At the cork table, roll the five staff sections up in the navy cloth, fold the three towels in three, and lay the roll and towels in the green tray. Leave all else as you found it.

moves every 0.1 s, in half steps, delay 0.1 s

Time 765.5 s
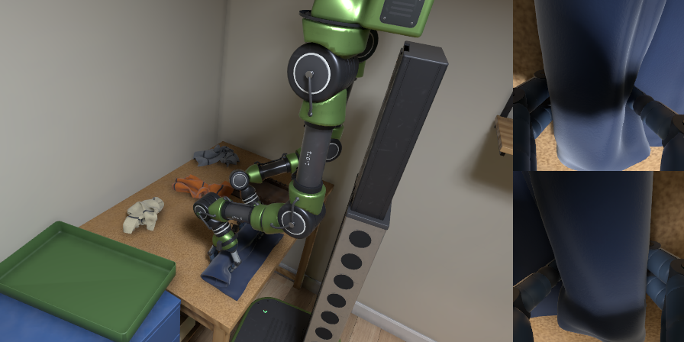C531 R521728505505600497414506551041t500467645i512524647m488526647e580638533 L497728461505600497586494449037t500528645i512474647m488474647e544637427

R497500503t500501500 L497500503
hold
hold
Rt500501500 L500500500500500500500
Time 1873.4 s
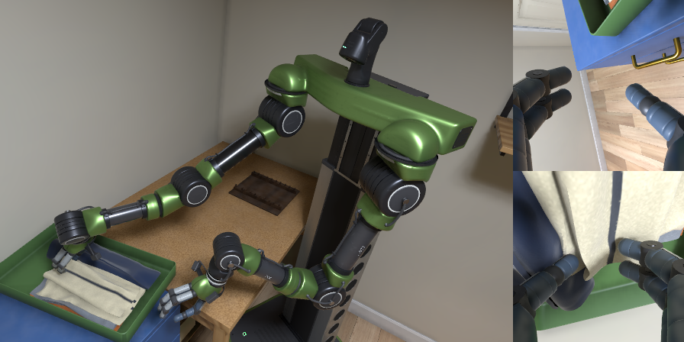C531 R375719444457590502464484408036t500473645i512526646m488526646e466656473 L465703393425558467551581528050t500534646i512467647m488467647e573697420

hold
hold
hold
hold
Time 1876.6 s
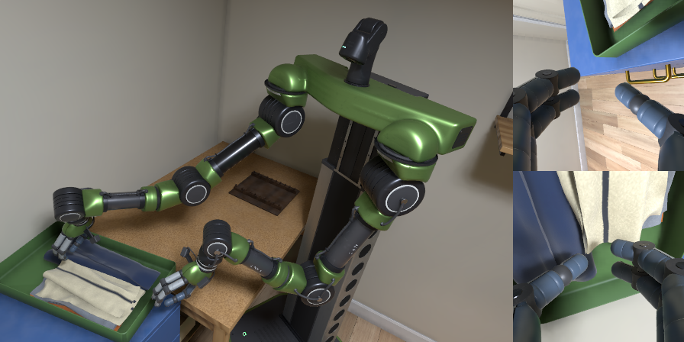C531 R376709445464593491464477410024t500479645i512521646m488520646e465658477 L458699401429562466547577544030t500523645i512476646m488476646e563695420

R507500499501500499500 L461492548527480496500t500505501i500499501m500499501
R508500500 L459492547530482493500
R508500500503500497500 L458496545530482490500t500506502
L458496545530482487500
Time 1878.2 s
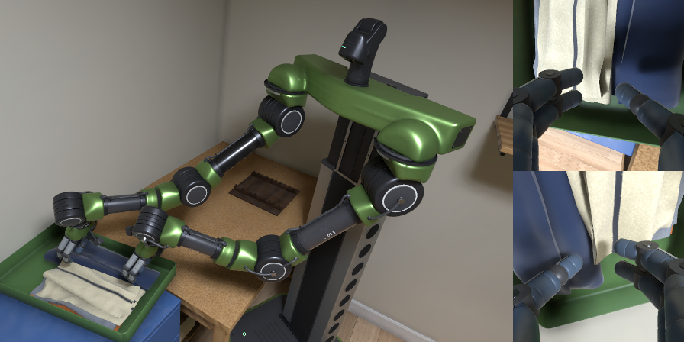C531 R379711445468595495463482409029t500476646i512523646m488522647e466658476 L432708428462592487536528589030t500524645i512478646m488478647e530675422

hold
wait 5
R503498497 L503498500501500501500t500498500i500501500m500501500
R501498493497500500500 L504498499503500503500t500491497i500506498m500507498
R497500486493498501500 L503498497504500504500t500498500i500501500m500502500
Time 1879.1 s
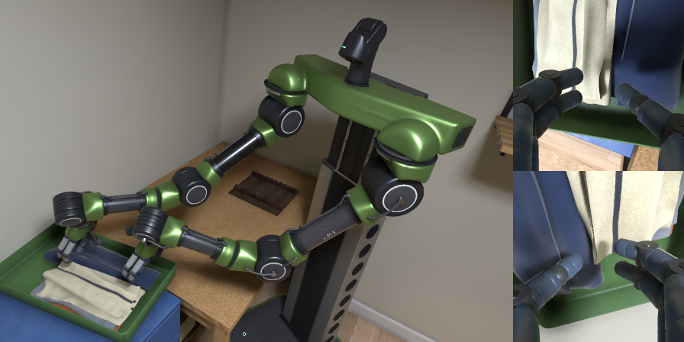C531 R379711445468595494463482409029t500476646i512523646m488522647e465658476 L432708429461591487536527589025t500522645i512479646m488479646e530675422

R496502482489498503500 L503502494506500506500t500491497i500507498m500508498
R494508477486498503500 L503506492509502506500t500502501i500499501m500499501
R493512476483500503500 L503510489510502507500t500496499i500503499m500503499
R494516477483500503500 L501512487510504507500t500504502i500497501m500496501
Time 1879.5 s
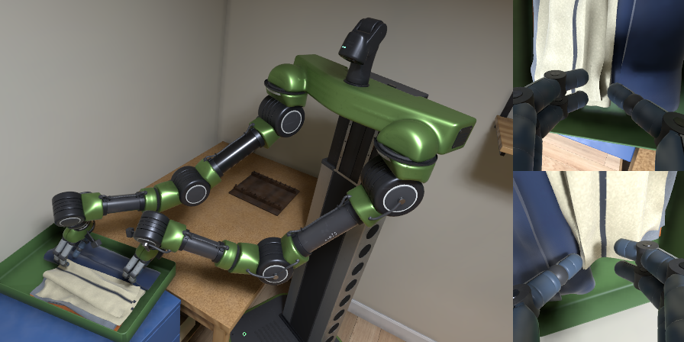C531 R378712442467594488464476410029t500476646i512523646m488522647e465657476 L432709428459591491536525590018t500518644i512482645m488483646e531676421

R496518479483500503500 L500514486511502508500i500498501m500497501
R499522484484500504500 L500516486513502507500
R500522489486500506500 L503518486511502506500
R501520493490500504500 L501516487510502504500
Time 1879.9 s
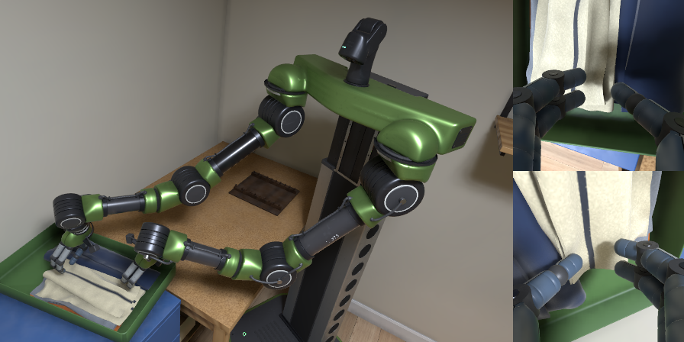C531 R376716438465591478465466413029t500476646i512523646m488522647e465659477 L431712425455589498536520591023t500520645i512480646m488480647e534678418

R501512496492498503500 L503512492
R501506496
R501502496 L503502497501500501500
R500498492497500503500
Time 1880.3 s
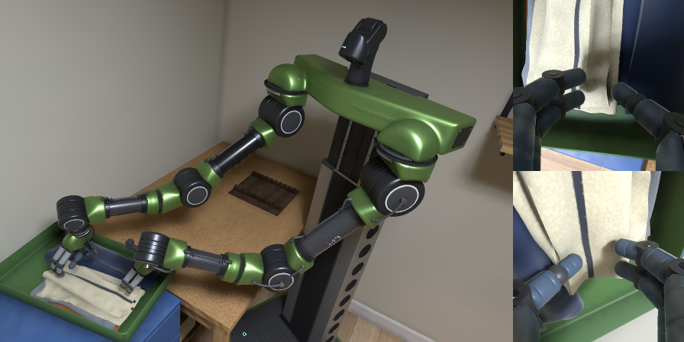C531 R376718437464590475466462414029t500476646i512523646m488522647e466660478 L431713424454589501537518591023t500521645i512480646m488480647e535679417

R499496484494500503500
R497498480494500503500
R497498480494500503500
R499498484
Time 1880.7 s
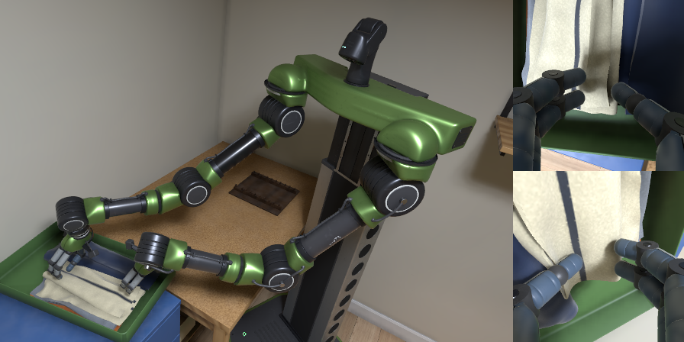C531 R375719435463589473466460415029t500476646i512523646m488522647e466659478 L431714424454589501536518591023t500521645i512480646m488480647e535679417

R500496489
R503490494
R503486500503502500500
R506478506507502499500
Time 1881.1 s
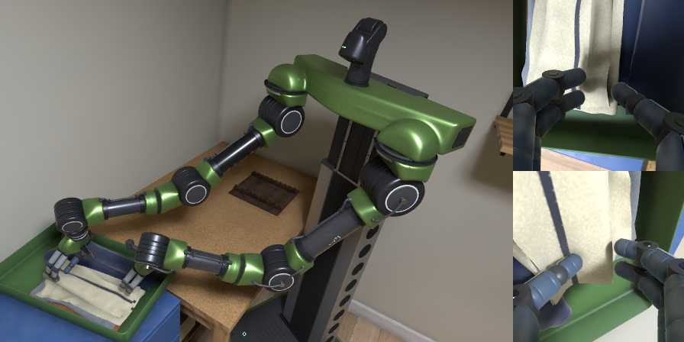C531 R374718433463588472466459415029t500476646i512523646m488522647e465658477 L431714424454589501536518591023t500521645i512480646m488480647e535679417

R506476508511502500500
R509480511517502500500
R509488514520502500500
R509494517521502498500
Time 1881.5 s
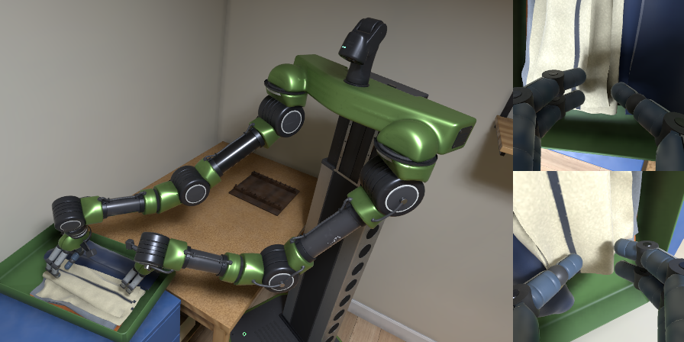C531 R375715434463590478465465413029t500476646i512523646m488522647e465657475 L431714424454589501536518591023t500521645i512480646m488480647e535679417

R510498518521502498500
R511498520520502500500
R510496518518502501500
R510496516514502500500
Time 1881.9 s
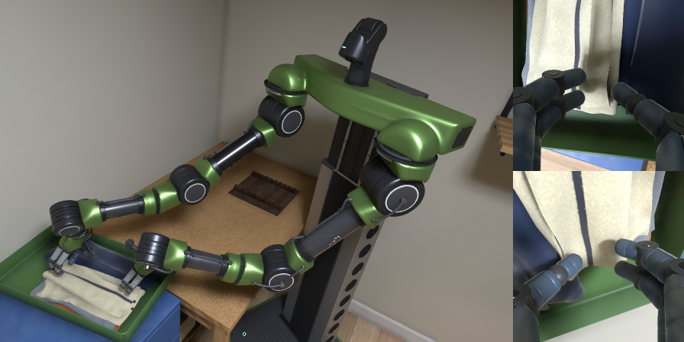C531 R376715438463592490464476410029t500476646i512523646m488522647e464654473 L431714424454589501536518591023t500521645i512480646m488480647e535679417

R509498511
R504498507506500500500
R504498504
hold
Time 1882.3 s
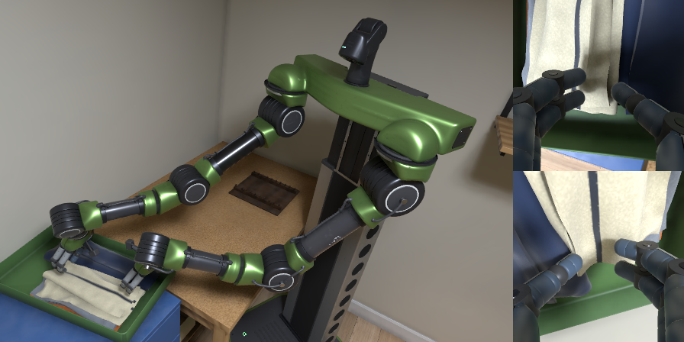C531 R377715440463593495464481409029t500476646i512523646m488522647e464654472 L431714424454589501536518591023t500521645i512480646m488480647e535679417

hold
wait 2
R504498507497500500500
R507498513496500499500
R509500523492500497500
